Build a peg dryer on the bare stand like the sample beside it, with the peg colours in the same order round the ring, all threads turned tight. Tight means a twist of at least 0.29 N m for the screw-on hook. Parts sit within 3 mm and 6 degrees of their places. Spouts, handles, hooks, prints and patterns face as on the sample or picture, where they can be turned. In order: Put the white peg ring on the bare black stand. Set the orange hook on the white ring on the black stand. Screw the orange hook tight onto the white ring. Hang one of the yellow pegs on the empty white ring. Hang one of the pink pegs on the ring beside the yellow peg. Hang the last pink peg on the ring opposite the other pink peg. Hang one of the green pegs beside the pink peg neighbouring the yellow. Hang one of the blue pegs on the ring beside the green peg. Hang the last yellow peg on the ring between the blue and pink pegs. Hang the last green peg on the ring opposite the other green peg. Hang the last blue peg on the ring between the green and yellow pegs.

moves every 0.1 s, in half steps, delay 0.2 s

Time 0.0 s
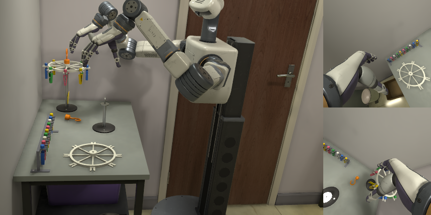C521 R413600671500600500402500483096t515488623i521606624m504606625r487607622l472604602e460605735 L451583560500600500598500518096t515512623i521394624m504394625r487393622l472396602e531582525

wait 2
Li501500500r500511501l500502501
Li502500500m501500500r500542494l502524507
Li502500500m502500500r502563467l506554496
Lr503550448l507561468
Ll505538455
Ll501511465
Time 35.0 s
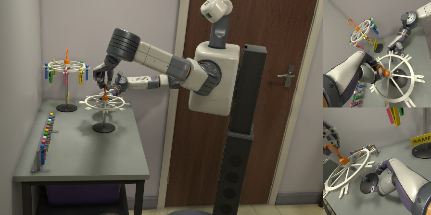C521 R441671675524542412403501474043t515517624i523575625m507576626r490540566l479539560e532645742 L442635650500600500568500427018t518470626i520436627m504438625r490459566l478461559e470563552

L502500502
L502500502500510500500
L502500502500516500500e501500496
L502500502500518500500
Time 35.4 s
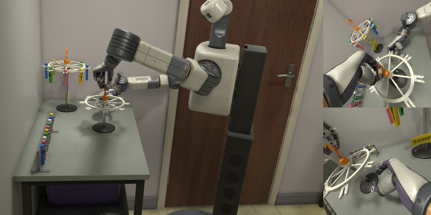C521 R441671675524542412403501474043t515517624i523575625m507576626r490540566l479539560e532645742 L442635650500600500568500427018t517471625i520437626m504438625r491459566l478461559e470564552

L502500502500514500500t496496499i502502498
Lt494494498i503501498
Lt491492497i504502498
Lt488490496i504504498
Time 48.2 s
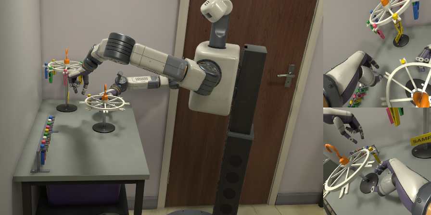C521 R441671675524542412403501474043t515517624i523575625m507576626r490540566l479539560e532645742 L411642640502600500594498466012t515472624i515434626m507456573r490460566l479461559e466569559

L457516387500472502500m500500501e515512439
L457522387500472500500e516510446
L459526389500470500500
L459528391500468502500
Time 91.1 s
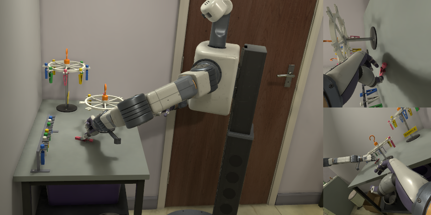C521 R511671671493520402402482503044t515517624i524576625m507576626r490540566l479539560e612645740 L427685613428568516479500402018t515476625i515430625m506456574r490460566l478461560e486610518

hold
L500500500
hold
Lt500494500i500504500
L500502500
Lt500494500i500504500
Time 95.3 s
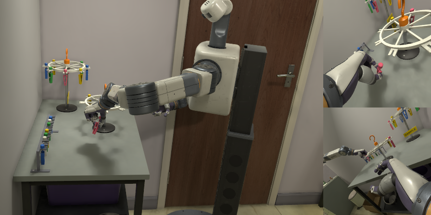C521 R511671671493520402402482503044t515517624i524576625m507576626r490540566l479539560e612645740 L443663608505597523591506458005t515467624i516438626m507455563r490457556l478459551e491596511

L516494512526466489500
L516494512527466492500
L514494512527466492500
L514494512527466492500
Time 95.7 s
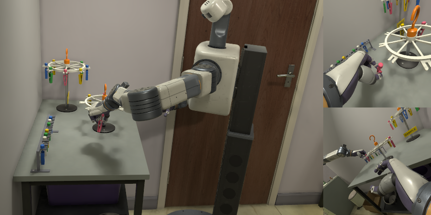C521 R511671671493520402402482503044t515517624i524576625m507576626r490540566l479539560e612645740 L445662610504592538597505478005t515467624i516438626m507455563r490457556l478459551e493600509

L514496512527466494500
L514498514527468494500
L512498512525472495500
L509498511521474497500
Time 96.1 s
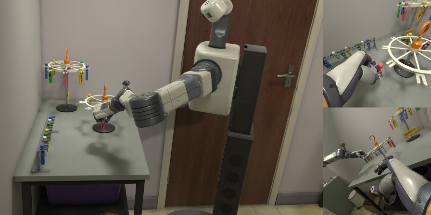C521 R511671671493520402402482503044t515517624i524576625m507576626r490540566l479539560e612645740 L448661613497584555600503501005t515467624i516438626m507455563r490457556l478459551e495604508

L507498509517478496500
L507498509514482498500e495512507
L505500505510488499500t502490497e497506504
hold
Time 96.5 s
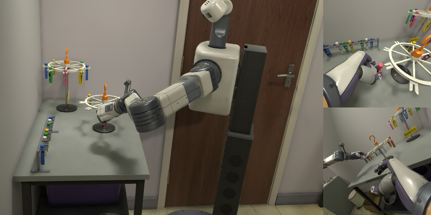C521 R511671671493520402402482503044t515517624i524576625m507576626r490540566l479539560e612645740 L449660615490576564599499516005t515467624i516438626m507455563r490457556l478459551e495607509

hold
L500500500
hold
L499500506500500502500
L498502516499500506500
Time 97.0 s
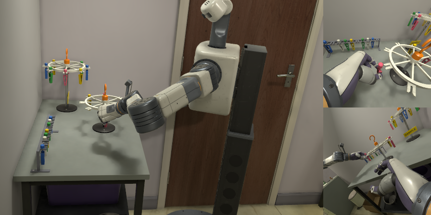C521 R511671671493520402402482503044t515517624i524576625m507576626r490540566l479539560e612645740 L449660616488575565598499518005t515466624i516438626m507455563r490457556l478459551e495608509

L497502522499500508500
L497502524
L497500524
L497500522
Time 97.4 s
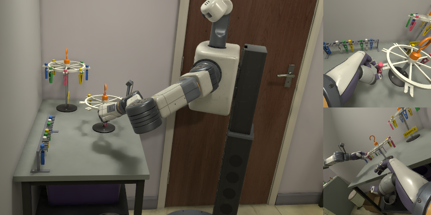C521 R511671671493520402402482503044t515517624i524576625m507576626r490540566l479539560e612645740 L449661620486575565598503518005t515466624i516438626m507455563r490457556l478459551e492610512

L497502520
L498504516
L499506510
hold
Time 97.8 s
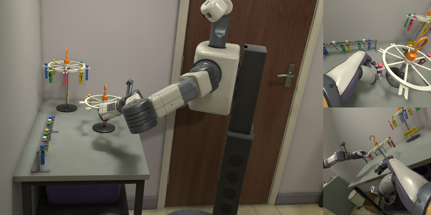C521 R511671671493520402402482503044t515517624i524576625m507576626r490540566l479539560e612645740 L448661623486575565598503518005t515466624i516438626m507455563r490457556l478459551e489612515

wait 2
Lt501493498i501507498
Lt500498500i500502500
Lt500501500i500499500
Lt500503500i500497500
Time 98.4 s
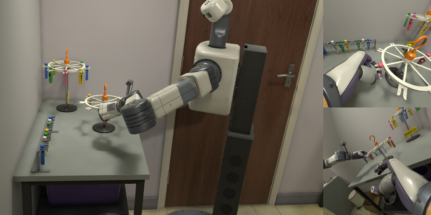C521 R511671671493520402402482503044t515517624i524576625m507576626r490540566l479539560e612645740 L448661624486575565598503518006t515467625i516437626m507455563r490457556l478459551e488612516

Lt500506500i500495500m500500501
Lt500507499i499494499m500501505r500502504l501502503
Lt500505500i499498500m500502507r500501504l501502505
Lt500502500m500501507r500501507l500501504
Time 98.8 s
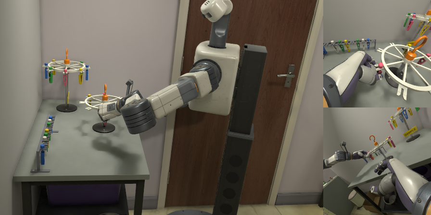C521 R511671671493520402402482503044t515517624i524576625m507576626r490540566l479539560e612645740 L448661624486575565598503518014t515473625i516432626m507455565r490458557l478459552e488612516

L501500496i500501500m499500506r500501505l500500502
L502498482r500501505l500500502
L505496464r500500502
L505494450500500502500m500500502r500500502l500500502e538474463
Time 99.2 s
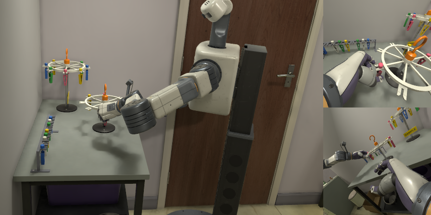C521 R511671671493520402402482503044t515517624i524576625m507576626r490540566l479539560e612645740 L448661623486575565598503518015t515475625i515432626m506457572r490460564l478460556e489612515

L496492443496504501500m500500501
L468486443486514502500l501500502
L439480447477522503500
L420476454473526504500
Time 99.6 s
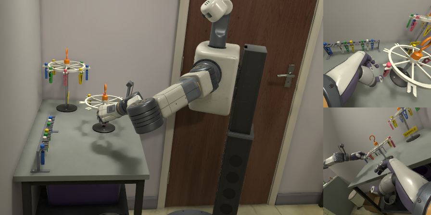C521 R511671671493520402402482503044t515517624i524576625m507576626r490540566l479539560e612645740 L447660612487577562599505515015t515475625i515432626m506457574r490460566l478461558e497606507

L409476459471528504500
L399478468469530504500
L392478475469530504500
L389480484469530504500e444462543
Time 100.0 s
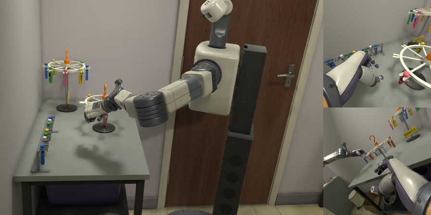C521 R511671671493520402402482503044t515517624i524576625m507576626r490540566l479539560e612645740 L430656603495587548600508496015t515475625i515432626m506457574r490460566l479461559e496599507

Re500500498 L386482490469530506500e438460554
L392484493469530506500
L400490494471530506500
L416496496471530506500
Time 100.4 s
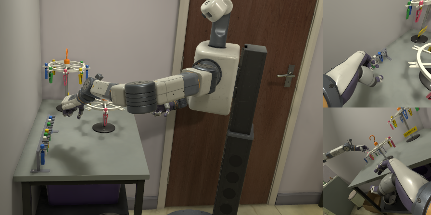C521 R511671671493520402402482503044t515517624i524576625m507576626r490540566l479539560e612645739 L409653600500595530596508474015t515475625i515432626m506457574r490460566l479461559e485592517

L430506498469530506500
L450514499469528506500
L464522501473526504500
L476532499479520503500
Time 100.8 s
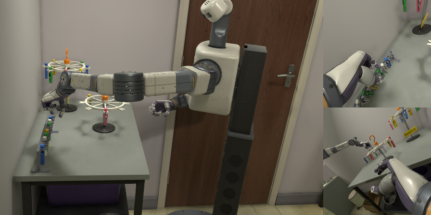C521 R511671671493520402402482503044t515517624i524576625m507576626r490540566l479539560e612645739 L396653599501599513590505457015t515475625i515432626m506457574r490460566l479461559e476590528

L484538500485514504500
L492540499
L498534500e495510507
L502522500e498504502
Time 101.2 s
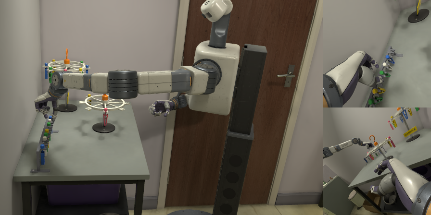C521 R511671671493520402402482503044t515517624i524576625m507576626r490540566l479539560e612645740 L391659599500600500584500446015t515475625i515432626m506457574r490460566l479461559e472593533

Le500500500
hold
hold
hold
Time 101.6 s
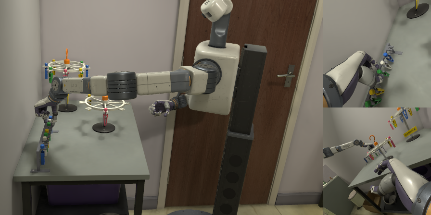C521 R511671671493520402402482503044t515517624i524576625m507576626r490540566l479539560e612645739 L391663599500600500584500445015t515475625i515432626m506457574r490460566l479461559e472594533

hold
Lt500494500i500506500
hold
Lt500495500i500506500
Lt500495500i500506500
Lt500495500i501506500
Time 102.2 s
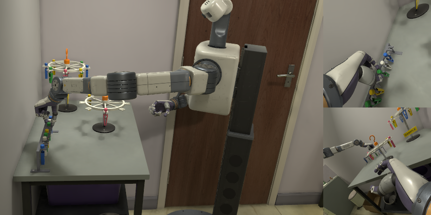C521 R511671671493520402402482503044t515517624i524576625m507576626r490540566l479539560e612645739 L391663599500600500584500445008t515470625i515437626m506457574r490460566l479461559e472593533

Lt500495500i501506500
Lt500498499i500504499
Lt501494498i501507497m500500498r500500497l500500498
L502500498m500500497
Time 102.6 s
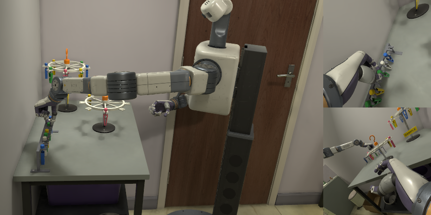C521 R511671671493520402402482503044t515517624i524576625m507576626r490540566l479539560e612645739 L391662599500600500584501446003t515467625i516440627m506457574r490460566l479461559e472593533

L512496502t500491498i501508498m500500497r500500497l500500497
L524492503m500500497r500500497
L537488509m500500497r500500497l501499498
L544482518500498500500
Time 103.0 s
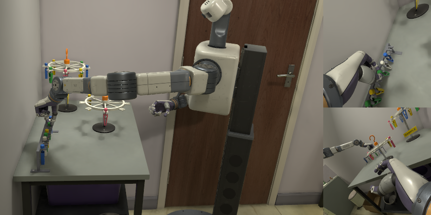C521 R511671671493520402402482503044t515517624i524576625m507576626r490540566l479539560e612645739 L392662599500600500584500446002t515467625i516441626m506456571r490460563l479460556e473593532

L543462536500494498500t501492498m500500497r500499498l500499498e505472495
L537438556500490498500e494460513
L533420569500488500500
L532414575498488500500m500500499r500499498
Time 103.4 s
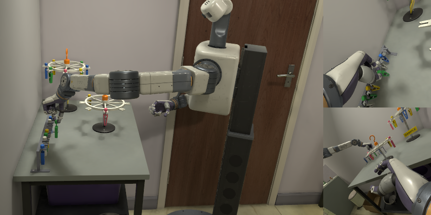C521 R511671671493520402402482503044t515517624i524576625m507576626r490540566l479539560e612645740 L400657603500600500585500448003t515467625i516442626m506456568r490459560l479459554e474588530

L532412575500486500500
L532414575500486498500
L535420580500486498500e485448550
L541426584498486500500
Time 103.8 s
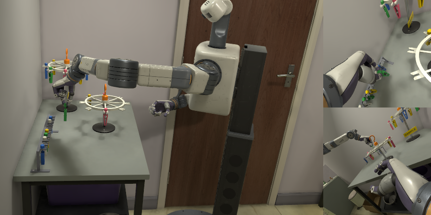C521 R511671671493520402402482503044t515517624i524576625m507576626r490540566l479539560e612645740 L407639619500600500590500457003t515467625i516442626m506456567r490458558l478459554e471580537

L548436590500486500500
L554448592500486500500
L557460595500484500500e487458579
L559472597500484500500
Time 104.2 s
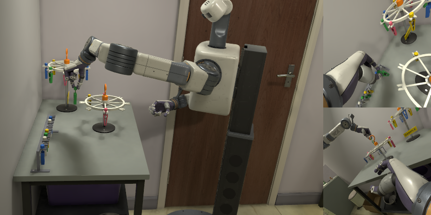C521 R511671671493520402402482503044t515517624i524576625m507576626r490540566l479539560e612645740 L416626636500600500594500465003t515467625i516442626m506456567r490458558l478459554e468571549

L563480598500484500500
L567490598500486500500
L569500597500486500500e496480598
L570508595500486500500e502484603
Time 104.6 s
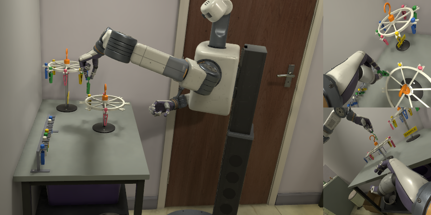C521 R511671671493520402402482503044t515517624i524576625m507576626r490540566l479539560e612645740 L427622652500600500597500474003t515467625i516442626m506456567r490458558l478459554e466565566

L572514593500484498500t502492498e505490606
L574522591500484498500e509498606
L575532585500482500500
L576544575500478500500
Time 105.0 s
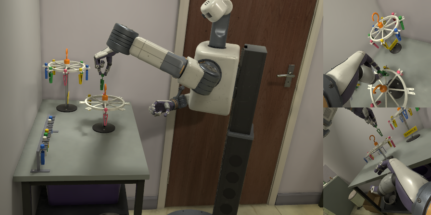C521 R511671671493520402402482503044t515517624i524576625m507576626r490540566l479539560e612645740 L440623671500600500599500484003t515467625i516442626m506456567r490458558l478459554e467563586

L575560557500472500500e507554594
L570574532500468500500e496592574
L557588500500466500500e484620540
L538584473500470500500e482614510
